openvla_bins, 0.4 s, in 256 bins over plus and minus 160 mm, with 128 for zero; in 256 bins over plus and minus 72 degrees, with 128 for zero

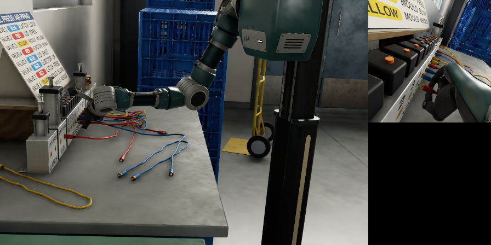R -359 9 1521, -45 75 49, -5 -56 82, 1, tips 18 35 106, 18 57 108, 6 45 62, -10 44 55, -22 42 50. Base. Camera 492, 5 -96 -28

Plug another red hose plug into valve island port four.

123 128 127 128 128 128 0 129 132 125 129 125 125 128 128 129 128 127 128 128 128 128 128 128 128
